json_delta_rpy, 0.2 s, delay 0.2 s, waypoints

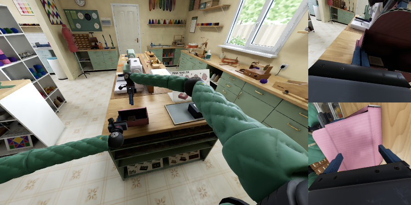R 819 -5 131, -66 7 -74, 74 -6 -67, 108. L 726 92 89, 99 -6 -13, -6 -100 2, 2. Base. Head -14 36. Camera 151 -18 620, 78 -20 -60, -24 -97 0

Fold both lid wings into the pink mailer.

{"right": {"position": {"x": -19.0, "y": 9.4, "z": -29.2}, "rotation": {"roll": -0.7, "pitch": 1.7, "yaw": 1.9}, "grip": 0.93}, "left": {"position": {"x": -0.6, "y": -1.4, "z": -0.2}, "rotation": {"roll": 0.0, "pitch": 0.3, "yaw": 0.1}, "grip": 0.13}, "base": {"forward": 0.0, "left": 0.1, "turn_left": 0.0}, "head": {"pan": 0.0, "tilt": -0.2}}
